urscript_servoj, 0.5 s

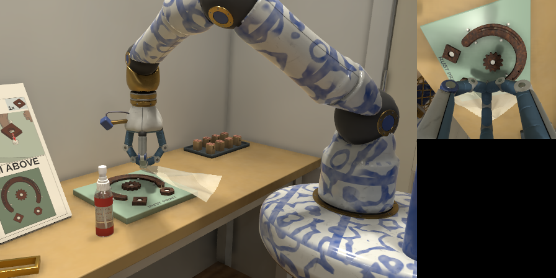R joints -52 52 -66 100 52 65 27, 527 59 70, 0 -1 -100, 53 -85 1, 0, tips 0 -7 133, 6 3 132, -6 4 133. Torso joints 480. Base. Camera -24 780 383, 45 -85 -26, -88 -48 3
servoj([-0.9076, 0.9017, -1.1579, 1.7505, 0.9019, 1.1356, 0.4711])
rq_move(255)
set_thumb([0.000, -0.007, 0.133])
set_index([0.006, 0.003, 0.132])
set_middle([-0.006, 0.004, 0.133])
set_torso([0.480])
set_base([0.000, 0.000, 0.0000])

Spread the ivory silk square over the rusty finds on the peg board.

servoj([-0.9493, 0.9915, -1.1048, 1.5639, 0.9328, 1.1920, 0.6128])
rq_move(254)
set_thumb([0.000, 0.002, 0.126])
set_index([-0.005, -0.002, 0.123])
set_middle([0.004, -0.003, 0.123])
set_base([0.000, 0.000, 0.0001])
